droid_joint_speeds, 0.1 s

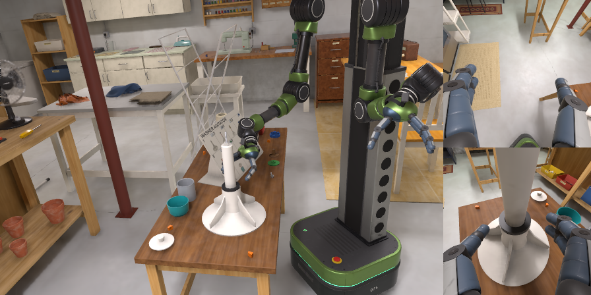R joints -15 6 75 64 -59 19, 609 38 182, 76 43 -48, 55 -83 12, 94, tips 0 -56 145, 12 55 147, -12 55 147. L joints 75 -10 139 58 -99 66, 318 552 422, 53 57 -63, 71 -70 -4, 126, tips 0 75 145, 12 -74 147, -12 -74 147. Torso joints 678. Base. Camera 1074 1183 852, -31 -86 -41, -92 38 -10

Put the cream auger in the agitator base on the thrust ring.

[0.01, -0.01, 0.04, -0.01, -0.03, 0.03, 0.25, 0.000, 0.000, 0.000, 0.000, 0.000, 0.000, 0.000, 0.000, 0.000, -0.02, 0.00, -0.01, -0.01, 0.01, 0.01, 0.00, 0.000, 0.000, 0.000, 0.000, 0.000, 0.000, 0.000, 0.000, 0.000, 0.000, 0.000, 0.000, 0.00]
